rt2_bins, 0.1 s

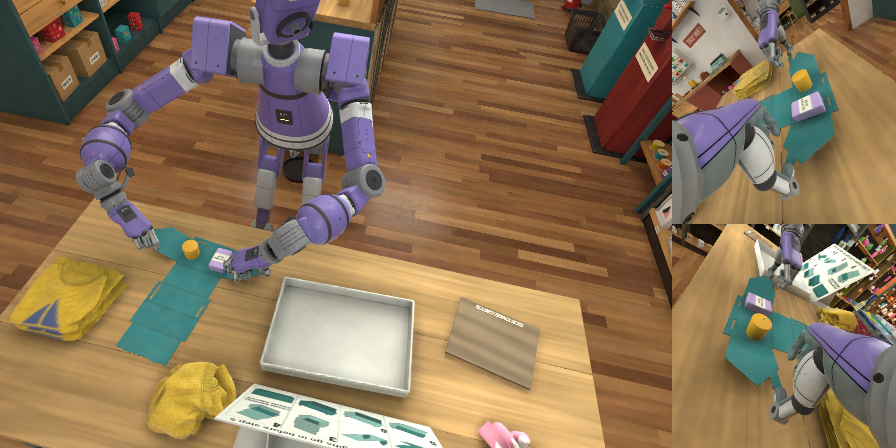R 515 -280 46, 3 5 -100, 53 85 6, 30, tips 16 16 107, 16 78 107, 6 43 74, -10 40 66. L 559 17 43, 2 -6 -100, -18 98 -6, 30, tips 16 -16 107, 16 -78 107, 6 -44 75, -10 -41 66. Base. Camera 1157 269 1042, -64 -3 -77, -15 99 8

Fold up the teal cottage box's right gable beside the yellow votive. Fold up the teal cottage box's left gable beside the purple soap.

0 130 133 135 127 128 122 182 128 128 128 128 128 128 128 128 128 128 128 128 128 123 136 129 129 135 181 128 128 128 128 128 128 128 128 128 128 128 128 128 128 128
